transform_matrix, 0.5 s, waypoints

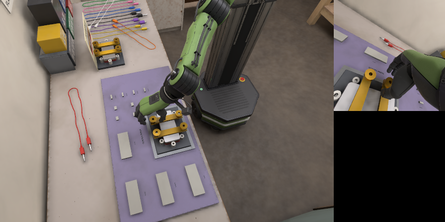R 449 -688 76, 0 0 -100, -19 -98 0, 46, tips 15 16 124, 21 77 126, 4 77 125, -13 78 122. Base. Camera 795 -738 728, -49 15 -86, 28 96 1
matrix: 0.981 -0.194 0.004 0.449 -0.194 -0.981 -0.005 -0.688 0.005 0.004 -1.000 0.076; gripper: 0.046; thumb: 0.015 0.016 0.124; index: 0.021 0.077 0.126; middle: 0.004 0.077 0.125; ring: -0.013 0.078 0.122
base: 0.000 0.000 0.000

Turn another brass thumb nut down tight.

matrix: 0.983 -0.181 0.030 0.470 -0.181 -0.983 0.012 -0.670 0.027 -0.018 -0.999 0.075
